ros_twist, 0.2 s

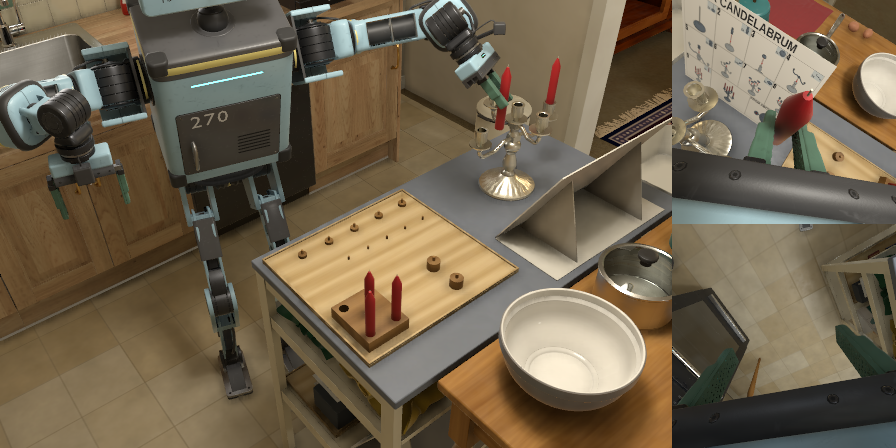R 378 -346 290, 0 0 -100, 0 100 0, 110. L 466 541 358, 55 44 -71, 62 -78 0, 20. Base. Camera 1551 -259 1077, -73 26 -63, 37 93 -4

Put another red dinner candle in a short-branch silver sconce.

right_twist: {linear: {x: 0.000, y: 0.000, z: 0.000}, angular: {x: 0.00, y: 0.00, z: 0.00}}
right_gripper: {position: 0.110}
left_twist: {linear: {x: -0.077, y: 0.224, z: 0.029}, angular: {x: 0.00, y: 0.00, z: 0.12}}
left_gripper: {position: 0.000}
cmd_vel: {linear: {x: 0.000, y: 0.000}, angular: {z: 0.00}}
